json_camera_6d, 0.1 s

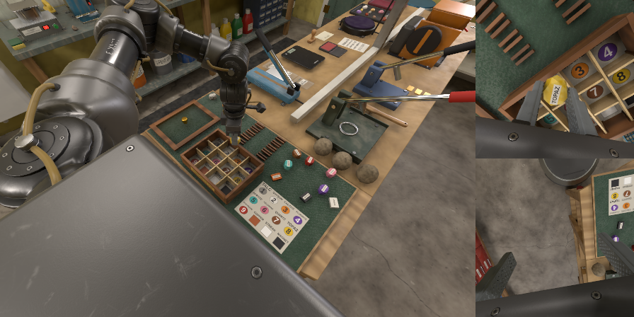R 340 157 214, 0 57 82, -74 -55 38, 110. L -9 -75 747, 0 56 83, -9 82 -56, 31. Base. Head 42 55. Camera 681, 0 -57 -82
{"right": {"position": [0.340, 0.157, 0.214], "rotation": [-0.670, 0.611, -0.422, -0.743, -0.552, 0.379], "gripper": 0.110}, "left": {"position": [-0.009, -0.075, 0.747], "rotation": [0.996, 0.070, -0.053, -0.088, 0.823, -0.561], "gripper": 0.031}, "base": [0.000, 0.000, 0.000], "head": [0.733, 0.965]}

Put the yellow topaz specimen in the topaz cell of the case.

{"right": {"position": [0.340, 0.157, 0.214], "rotation": [-0.670, 0.612, -0.422, -0.743, -0.552, 0.379], "gripper": 0.110}, "left": {"position": [-0.001, -0.022, 0.711], "rotation": [0.895, 0.369, -0.252, -0.447, 0.734, -0.512], "gripper": 0.021}, "base": [0.000, 0.000, 0.000], "head": [0.733, 0.964]}
